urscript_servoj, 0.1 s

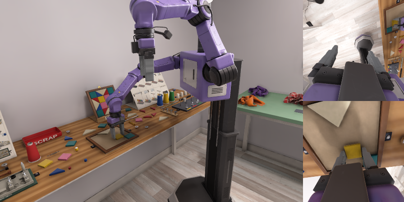R joints 87 0 60 52 86 76 -95, 581 -10 27, 0 0 -100, -85 -53 0, 52. L joints 164 -17 -36 93 54 -101 -4, 450 364 450, 0 0 -100, 0 -100 0, 94. Torso joints 837. Base. Camera 564 1005 577, -18 -93 -33, -98 21 -5
servoj([1.5166, 0.0016, 1.0450, 0.9062, 1.4930, 1.3351, -1.6561]) # right
rq_move(113) # right
servoj([2.8676, -0.2969, -0.6271, 1.6279, 0.9452, -1.7634, -0.0740]) # left
rq_move(0) # left
set_torso([0.837])
set_base([0.000, 0.000, 0.0000])

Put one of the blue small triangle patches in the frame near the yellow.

servoj([1.6096, 0.1037, 1.0559, 1.0844, 1.4900, 1.3477, -1.5999]) # right
rq_move(124) # right
servoj([2.8692, -0.2987, -0.6264, 1.6294, 0.9455, -1.7635, -0.0733]) # left
set_base([0.000, 0.000, 0.0001])
